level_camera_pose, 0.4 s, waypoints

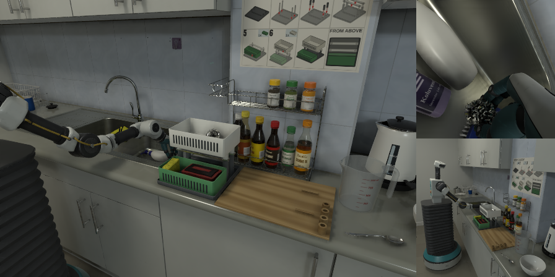R -192 614 1235, 28 95 -14, 41 1 91, 13, tips 15 30 124, 24 58 125, 7 58 125, -10 41 59, -21 40 53. Base. Camera 1376, 0 38 92, 100 1 0
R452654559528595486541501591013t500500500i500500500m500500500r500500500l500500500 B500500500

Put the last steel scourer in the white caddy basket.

R453628552526594479545507589000t501508498i499496499m499496499r500501498l500501499
